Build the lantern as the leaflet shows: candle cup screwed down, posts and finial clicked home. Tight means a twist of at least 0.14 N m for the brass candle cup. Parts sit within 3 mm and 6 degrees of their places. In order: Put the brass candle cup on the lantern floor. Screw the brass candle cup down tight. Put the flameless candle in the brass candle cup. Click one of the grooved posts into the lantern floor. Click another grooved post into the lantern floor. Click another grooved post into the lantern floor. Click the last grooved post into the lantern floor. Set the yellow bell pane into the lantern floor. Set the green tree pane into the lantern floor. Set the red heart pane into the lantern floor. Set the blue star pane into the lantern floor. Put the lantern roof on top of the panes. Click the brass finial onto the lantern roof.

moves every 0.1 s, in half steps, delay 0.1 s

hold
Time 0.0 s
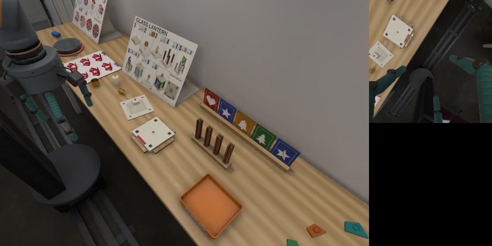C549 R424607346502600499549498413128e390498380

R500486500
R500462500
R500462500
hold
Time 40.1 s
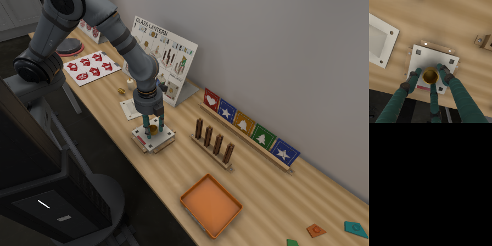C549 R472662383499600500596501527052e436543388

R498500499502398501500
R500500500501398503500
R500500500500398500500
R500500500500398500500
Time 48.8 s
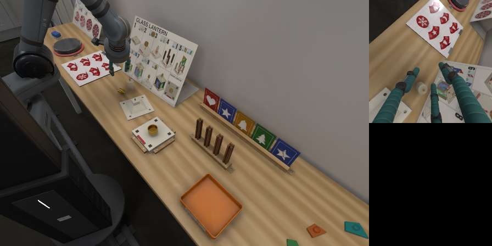C549 R424644464474585546457447573063e413534416

R545502480500530500500
R543508481500532500500
R536514483500530500500
R523514489498520499500
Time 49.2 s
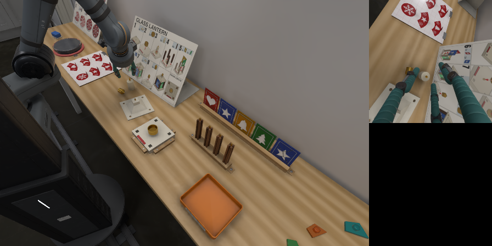C549 R434645460485585551476447581063e415533411

R511510493498512499500
R503506497
R503504499500502500500
hold
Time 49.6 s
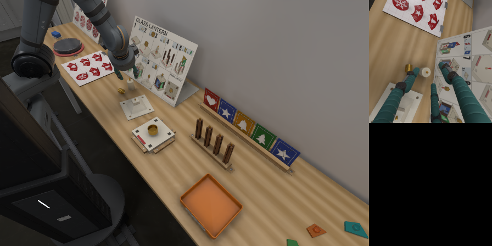C549 R436647459489585552483447583063e416534411

R500500500
hold
hold
R499524510
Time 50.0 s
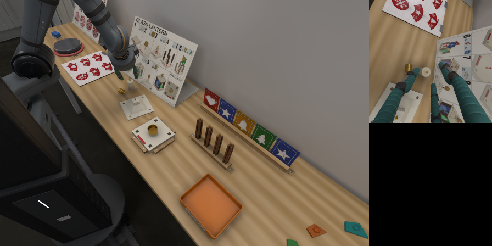C549 R436647459489585552483447583063e416534411

R497548520
R496558524
R497556520e532536528
R497542514e524528521
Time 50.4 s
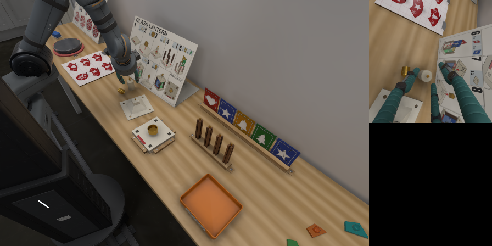C549 R436657463489585552483447583063e421540415

R497524508e511516512
R499510504
hold
hold
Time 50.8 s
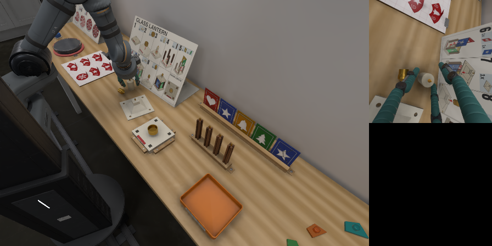C549 R435662465489585552483447583063e425544419

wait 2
R500502500500500500460
R499502502500500500460
R499500502500500500460
R500500500500500500460
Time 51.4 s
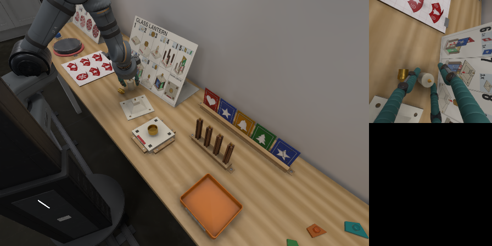C549 R435662465489585552483447583054e425545419

R500500500500500500460
R500500500500500500460
R500500500
hold
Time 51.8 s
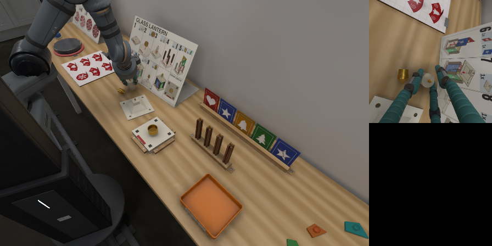C549 R435662465489585552483447583039e425545419

hold
hold
hold
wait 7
R504466495
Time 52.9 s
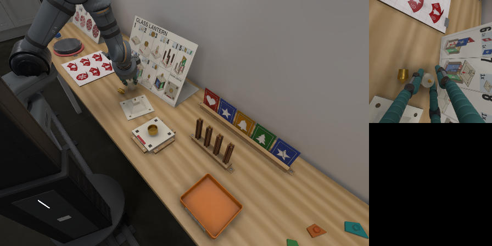C549 R435662465489585552483447583038e425545419

R508432488
R513418469500500500500
R522420450
R530436432
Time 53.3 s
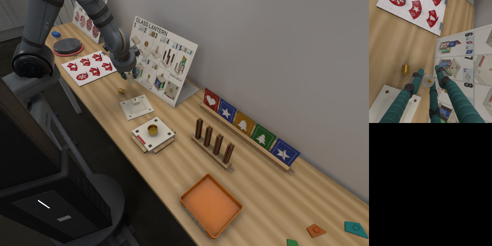C549 R438648460491585552483447583038e418536413

R537458418501498503500
R542478409502498501500
R544490405
R544498405500498500500
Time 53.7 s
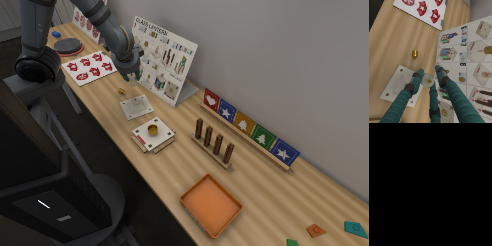C549 R446640441490584553482447583038e417531399

R544500405
R544500405
R542500404
R541502406500498500500
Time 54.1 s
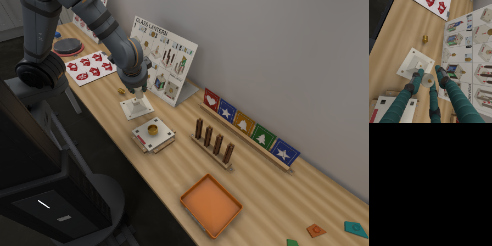C549 R456640420490584552482447582038e425532386

R544502405
R543504407
R543506407501500498500
R540516415
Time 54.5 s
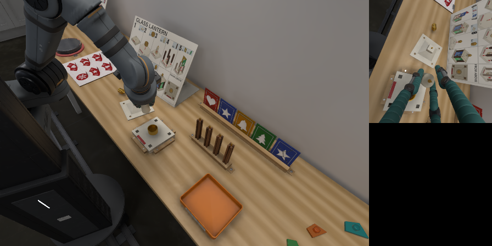C549 R465640399489584553481446582038e433535372

R535524425
R520522456
R505514487
R499506502
